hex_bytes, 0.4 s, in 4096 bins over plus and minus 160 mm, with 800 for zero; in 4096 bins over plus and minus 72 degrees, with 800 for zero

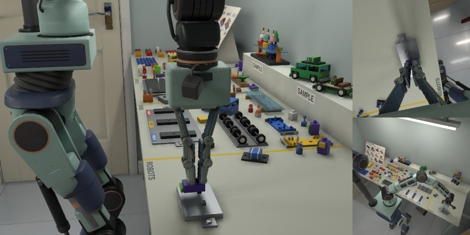R 30 294 595, 0 100 0, -99 0 -13, 6. Base. Camera 349, 0 32 95, 100 1 0

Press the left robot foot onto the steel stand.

7BD7BE8058007FF7F2FFF800800800
